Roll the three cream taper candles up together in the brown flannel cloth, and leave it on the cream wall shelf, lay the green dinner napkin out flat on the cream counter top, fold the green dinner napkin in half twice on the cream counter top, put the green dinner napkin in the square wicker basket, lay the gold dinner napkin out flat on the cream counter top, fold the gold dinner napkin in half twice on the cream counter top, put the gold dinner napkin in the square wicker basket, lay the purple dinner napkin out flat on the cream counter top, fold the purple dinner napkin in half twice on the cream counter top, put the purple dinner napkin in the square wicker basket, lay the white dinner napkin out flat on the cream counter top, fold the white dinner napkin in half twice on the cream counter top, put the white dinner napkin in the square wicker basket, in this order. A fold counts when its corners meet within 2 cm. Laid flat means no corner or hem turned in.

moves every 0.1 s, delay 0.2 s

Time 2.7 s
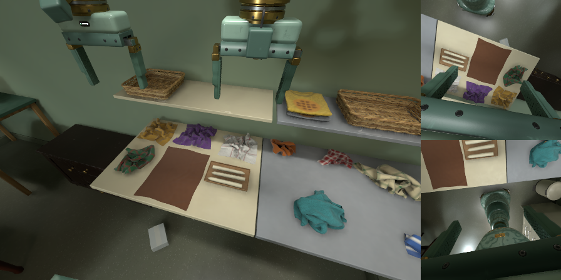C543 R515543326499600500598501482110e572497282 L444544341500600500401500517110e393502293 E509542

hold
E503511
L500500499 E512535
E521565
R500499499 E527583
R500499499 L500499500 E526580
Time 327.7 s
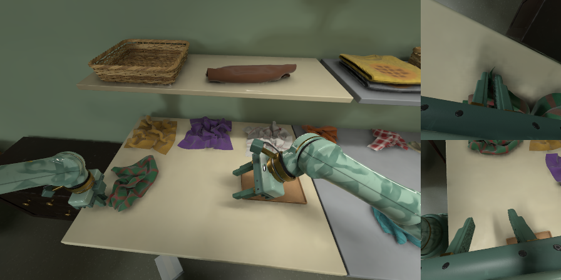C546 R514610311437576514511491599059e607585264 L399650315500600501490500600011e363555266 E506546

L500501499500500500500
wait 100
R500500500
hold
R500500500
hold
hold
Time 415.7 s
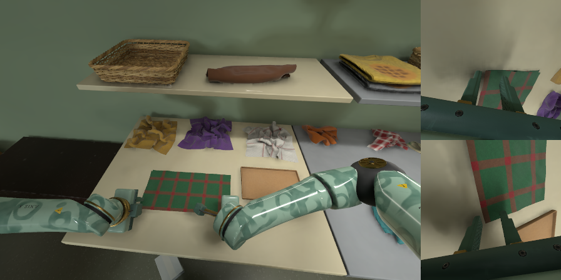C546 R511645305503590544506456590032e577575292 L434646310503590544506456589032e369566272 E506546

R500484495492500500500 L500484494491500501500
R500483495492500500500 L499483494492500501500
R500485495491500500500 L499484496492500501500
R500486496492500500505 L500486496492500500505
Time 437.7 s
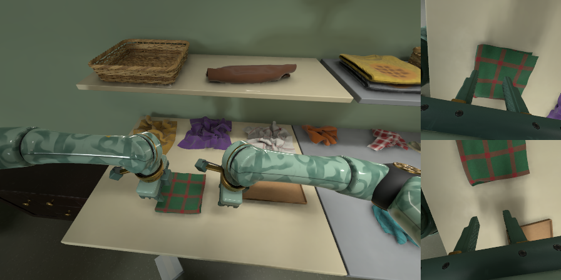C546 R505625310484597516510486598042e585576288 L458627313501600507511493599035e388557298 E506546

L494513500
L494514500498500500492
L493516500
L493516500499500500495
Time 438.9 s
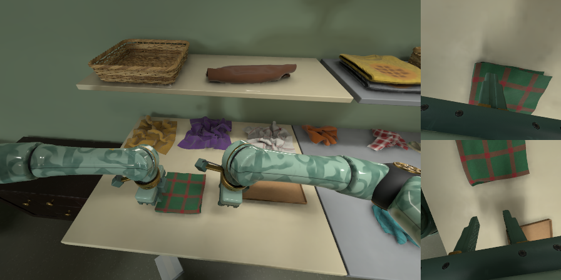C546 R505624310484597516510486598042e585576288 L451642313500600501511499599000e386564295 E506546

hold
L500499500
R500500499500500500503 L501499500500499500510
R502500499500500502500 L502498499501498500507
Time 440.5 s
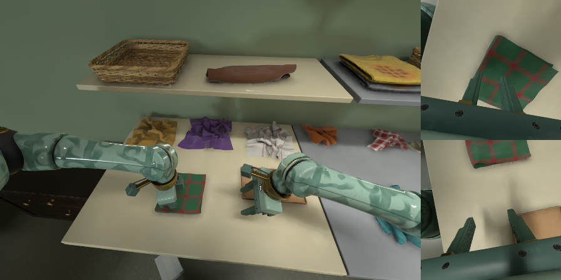C546 R523628305458590514510490599057e609581266 L465637310499600500479500598030e396563302 E506546

R507500498500499505500 L522499494500484499505
L522500494500484500500
L521500495500484500505
L518499495500485500500
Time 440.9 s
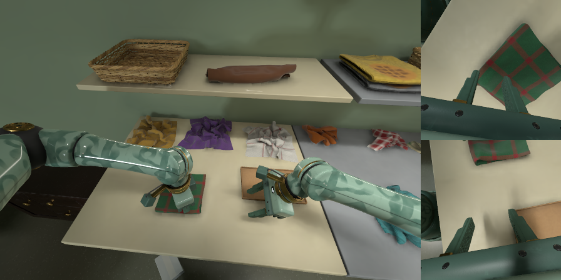C546 R528629305451586513510491599060e615580258 L475637307500600500456500590040e404564306 E506546

L515499495500486500505
R500500500 L511500497500488499500
L507500498500490499500
hold
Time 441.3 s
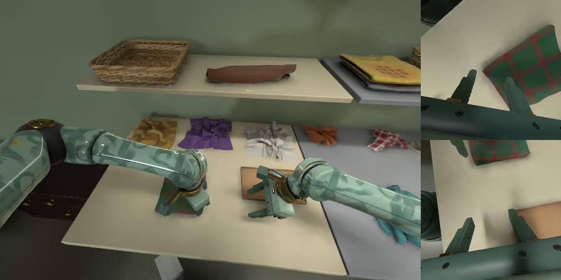C546 R528629304451586513510491599060e615580258 L482637305499600500437500578050e413564309 E506546

hold
L500499499500500500500
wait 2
L500508502500500500496
L501516504500500500492
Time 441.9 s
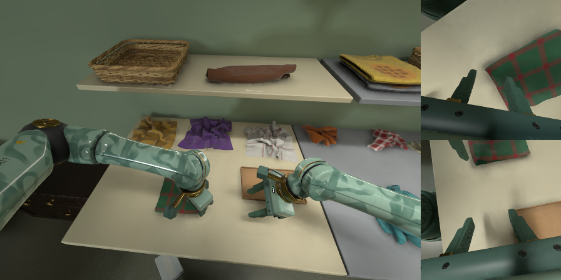C546 R528629305451586513510491599060e615580258 L484637305500600500432500573050e414564310 E506546

L501521505
L501522504
L501518503
L500512501
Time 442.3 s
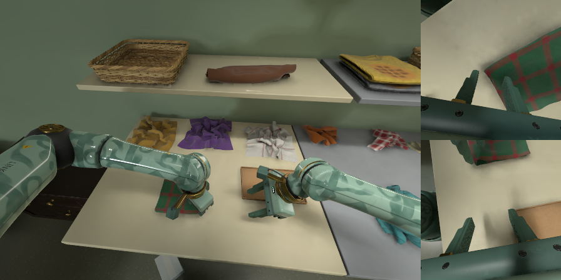C546 R528629305451586513510491599060e615580258 L484643306500600500432500573042e415568309 E506546

L500507500
L500504499
hold
hold
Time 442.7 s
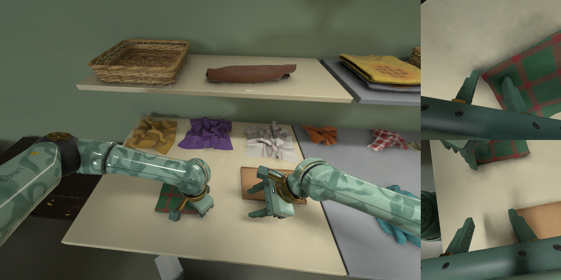C546 R528629305451586513510491599060e615580258 L484649307500600500432500573042e416572307 E506546

L500500500500500500494
hold
hold
hold
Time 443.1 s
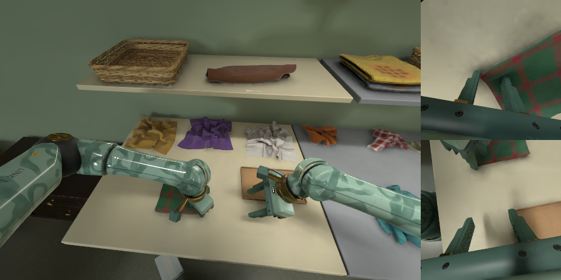C546 R528629305451586513510491599060e615580258 L484650307500600500432500573037e416572307 E506546

L500500499500500500491
hold
L500500500500500500503
L500500500500500500497
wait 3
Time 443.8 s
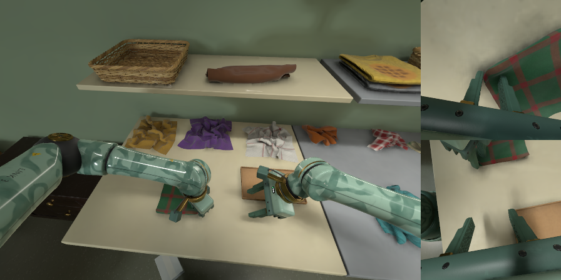C546 R528629305451586513510491599060e615580258 L484650307500600500432500573028e416572307 E506546

hold
hold
L500500499500500500493
hold
hold
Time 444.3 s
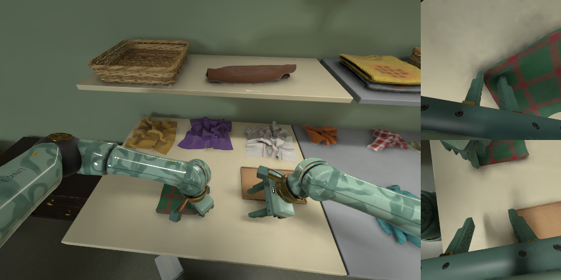C546 R528629305451586513510491599060e615580258 L484650307500600500432500573018e416572307 E506546

L500500500500500500495
hold
L500500500500500500496
hold
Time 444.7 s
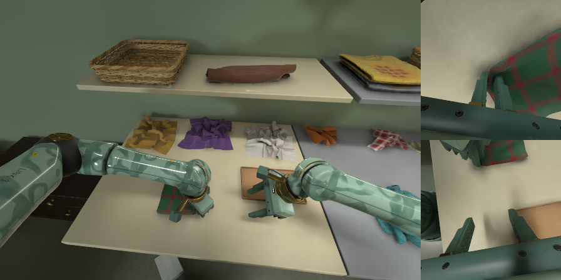C546 R528629305451586513510491599060e615580258 L484650307499600500432500573013e416572307 E506546

L500500500500500500495
hold
hold
hold
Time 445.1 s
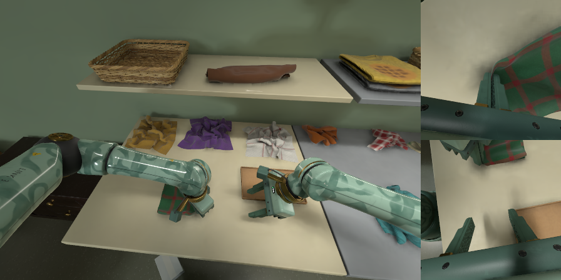C546 R528629305451586513510491599060e615580258 L484650307499600500432500573003e416572307 E506546

hold
L500500500500500500490
hold
L499498500
L499495500
L499491501
L498487501
L497483501
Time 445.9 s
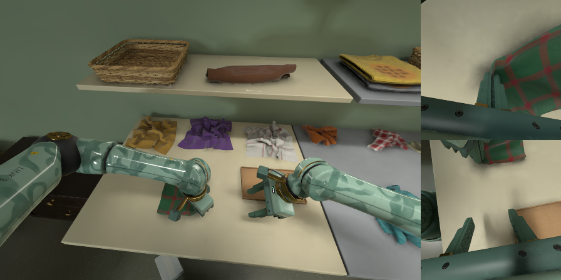C546 R528629305451586513510491599060e615580258 L484648307499600500432500573003e416571308 E506546

L497481502
L497480503
L497479504
L496479503
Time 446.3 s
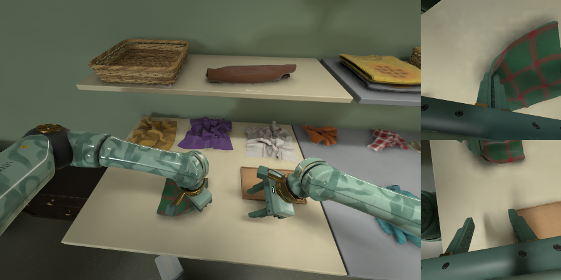C546 R528629305451586513510491599060e615580258 L483641308500600500432500573003e414567309 E506546

L495480503
L494479505
L493479507501500501500
L491478509502500502500
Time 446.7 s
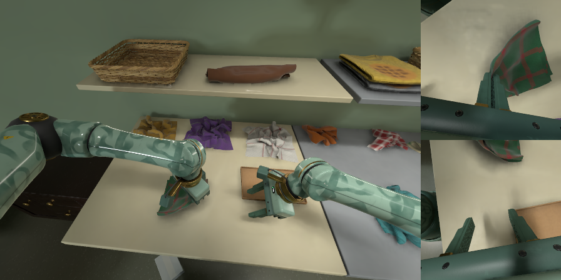C546 R528629305451586513510491599060e615580258 L481632310500600500432500573003e412561310 E506546

L488476511502500502500
L486475512502500502500
L484474514502500503500
L483473515503500503500
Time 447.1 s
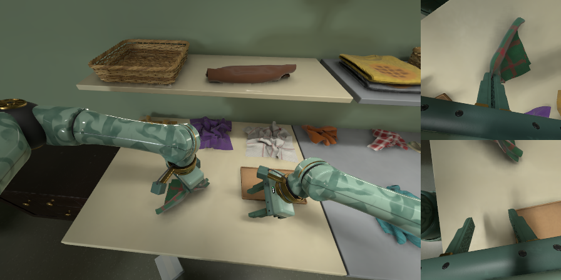C546 R528629305451586513510491599060e615580258 L477622314498600503432497573003e408553310 E506546

L482473516503500503500
L482473516503500503500
L482473517502500503500
L482474516503500503500
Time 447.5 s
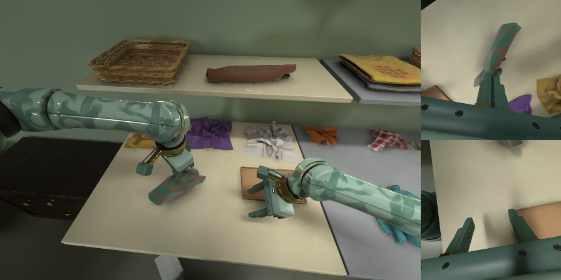C546 R528629305451586513510491599060e615580258 L469611321494600507432491573003e403544309 E506546

L483477515503500503500
L484479514503500503500
L486480513502500503500
L488483511502500503500
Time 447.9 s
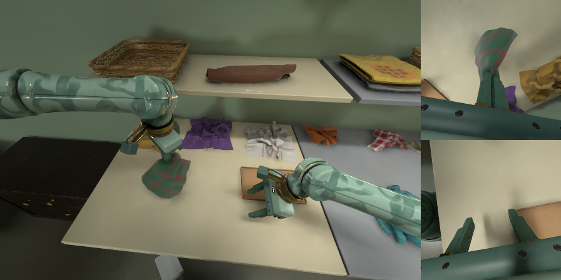C546 R528629305451586513510491599060e615580258 L462600328490599511433486573003e398537306 E506546

L490487509502500503500
L492491507502500502500
L495494505502500501500
L498497502
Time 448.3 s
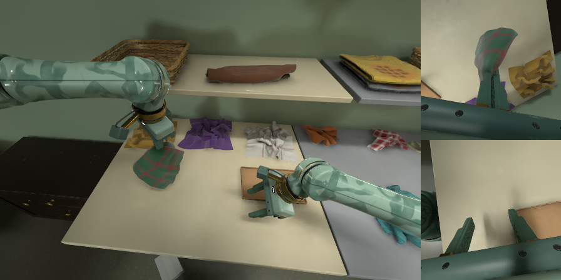C546 R528629305451586513510491599060e615580258 L457593333487598514433481572003e396533305 E506546

L499498500501500501500
L500499499e501503501
hold
hold
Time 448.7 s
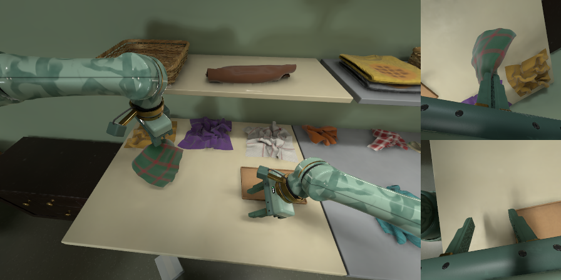C546 R528629305451586513510491599060e615580258 L456592334486598515434479572003e396532304 E506546

hold
hold
hold
hold
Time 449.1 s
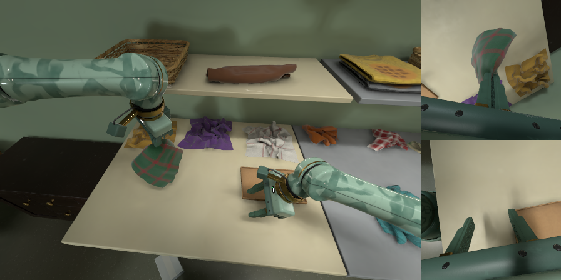C546 R528629305451586513510491599060e615580258 L456592334486598515434479572003e396533304 E506546

L499500500
L495500504501500501500
R501499499 L491500508502499502500
R502499500 L484500513502499502500
R503498501 L478500518503500503500
R504497502 L474501522504500503500
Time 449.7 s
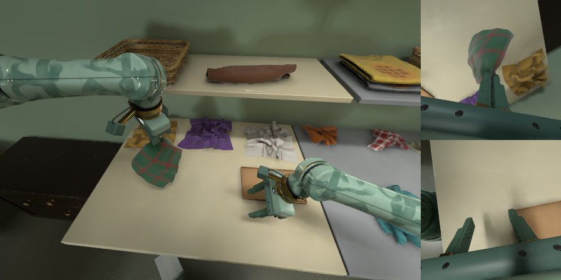C546 R528629304451586513510491599060e615580258 L454592336484597517433477571003e395533304 E506546

R505497502 L472502524504500503500
R506497502 L473502523503500503500
R507497502 L476502521504500503500
R507496502 L482503516504500503500
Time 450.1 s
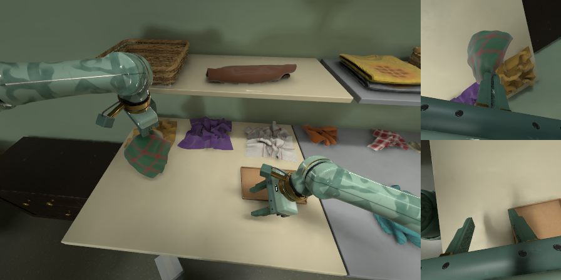C546 R530628305451586513510491599060e616579257 L442593346480596521435471570003e390535301 E506546

R507496503 L488504510503500503500
R507496503 L495508504
R507497502499500500500 L500512499
R507497502 L504515495
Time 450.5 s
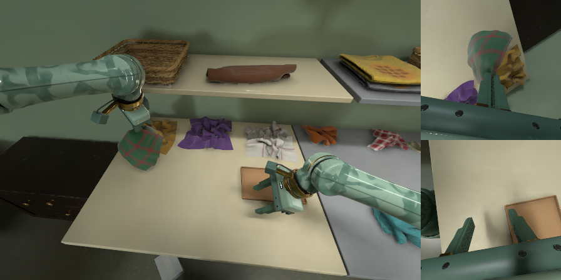C546 R533626306451586513510491599060e617577256 L436595352476594525436466569003e388538300 E506546

R506497502 L505515494
R506497502 L506512493
R506497502 L507508492
R505497502 L508505491
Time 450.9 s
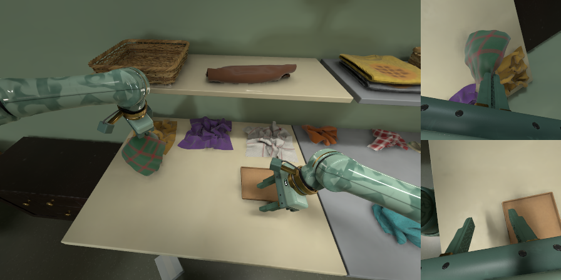C546 R536625307451586512510492599060e619575256 L437602351476594525436465568003e389541300 E506546

R504498501 L510504490
R502498500 L511504489
R501499500 L511504488
R501499500 L511504487
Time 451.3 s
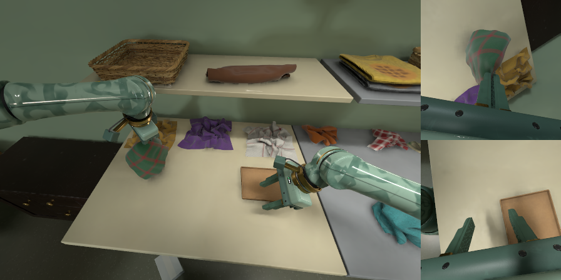C546 R538624308451586513510492599060e620574255 L441604347476594525436465568003e390542301 E506546

L511504487
L512505487
L512506487
L512507487
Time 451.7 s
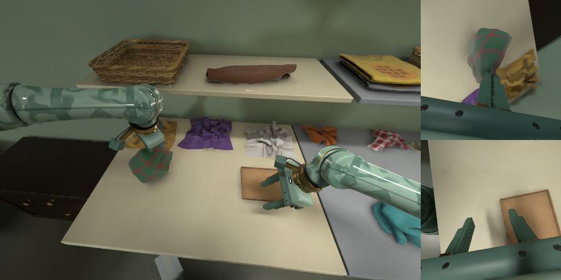C546 R538624308451586512510492599060e620574255 L446606341476594525436465568003e392542303 E506546

L511509488
L511512488
L512514487
L513514487
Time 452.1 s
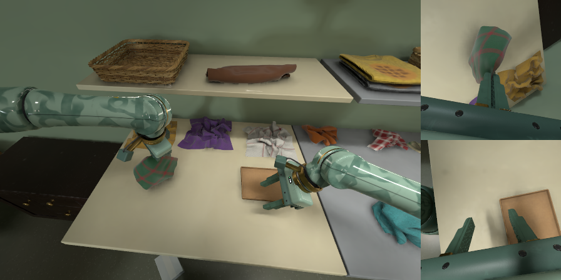C546 R538624308451586513510492599060e620574255 L451610336476594525436465568003e395543305 E506546

L512515486
L512516486
L512517487501500500500
L512517487
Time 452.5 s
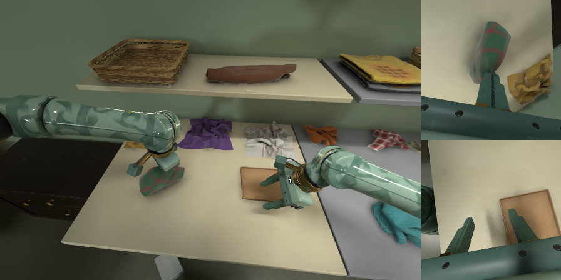C546 R538624308451586512510492599060e620574255 L456616330476594525436465568003e399546307 E506546

L512516488
L512515488500500501500
L512515487501500501500
L511516487
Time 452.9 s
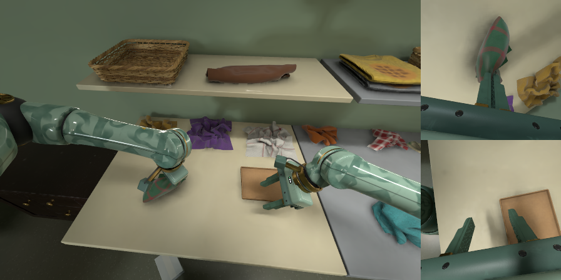C546 R538624308451586512510492599060e620574255 L461624325476593526436464568003e405550309 E506546

L511516487501500501500
L511516487501500501500
L512516488
L512515488501500501500
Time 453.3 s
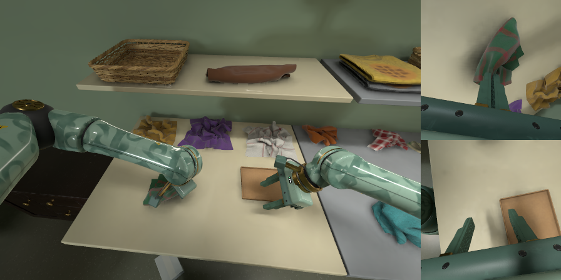C546 R538624308451586512510492599060e620574255 L466631319474593527437462568003e412554311 E506546

L511515488
L510513489502501501500
L509512489
L510512489501500501500
